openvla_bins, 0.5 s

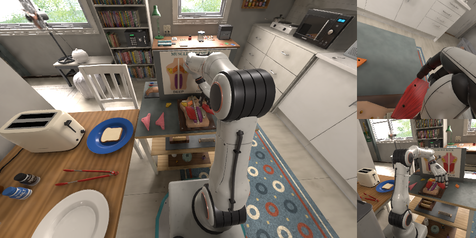R 203 -73 755, 1 66 75, 88 35 -32, 74, tips 21 2 176, 22 131 178, 9 63 92, -14 60 81, -31 59 74. Base. Camera 1392, 0 -66 -75

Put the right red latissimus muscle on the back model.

114 128 127 128 176 182 110 129 128 128 128 128 128 128 128 128 128 128 128 128 128 128 128 128 128
